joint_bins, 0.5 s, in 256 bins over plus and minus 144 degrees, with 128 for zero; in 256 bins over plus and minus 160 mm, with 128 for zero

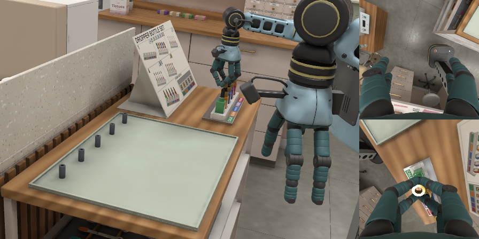R joints 103 114 -98 115 -93 96 -136, 290 -521 1003, 0 0 -100, 73 -68 0, 0, tips 19 -5 130, 19 8 130, -19 5 129, -19 -8 130. L joints 156 86 -127 112 -75 115 -62, 358 403 1162, 0 0 -100, 0 -100 0, 112, tips 19 66 131, 19 -66 131, -19 -66 131, -19 66 131. Torso joints 728. Base. Camera 585 973 1459, -10 -92 -38, -99 6 10

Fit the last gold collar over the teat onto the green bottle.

127 128 127 128 128 126 121 0 128 128 128 128 128 128 128 128 128 128 128 128 128 128 128 128 128 128 128 255 128 128 128 128 128 128 128 128 128 128 128 128 128 128 128 128
